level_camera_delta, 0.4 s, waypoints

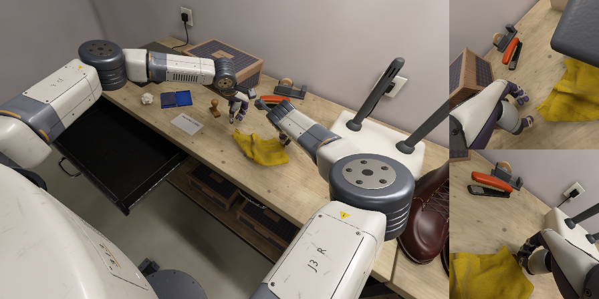R 242 574 517, 0 100 0, 76 0 65, 0, tips 16 43 123, 23 54 125, 6 54 125, -10 41 57, -22 42 51. L 61 551 614, -14 98 -16, -65 -21 -73, 31, tips 15 -24 124, 24 -70 125, 6 -70 125, -10 -40 66, -21 -39 60. Base. Camera 1510, 2 77 64, 100 -3 0

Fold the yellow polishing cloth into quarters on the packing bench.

R501500500503504504500t501509497i499496498m499495497r499501499l500500500 L503512496508498494499t500500500i500500500m500500500r500500499l501500499 B500500500
